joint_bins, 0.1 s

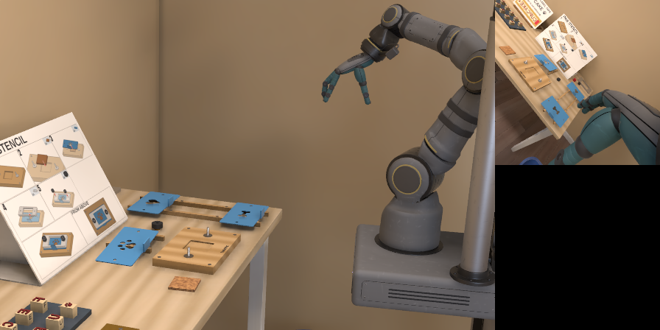R joints 23 -36 -31 113 12 75 -53, 222 -197 1185, 0 0 -100, 100 0 0, 81, tips 13 -10 103, 18 89 104, 3 90 105. Torso joints 548. Base. Camera 179 1667 1549, 14 -95 -28, -99 -16 4

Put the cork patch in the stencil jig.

128 127 128 130 128 126 127 255 128 128 128 128 128 128 128 128 128 128 128 128 128
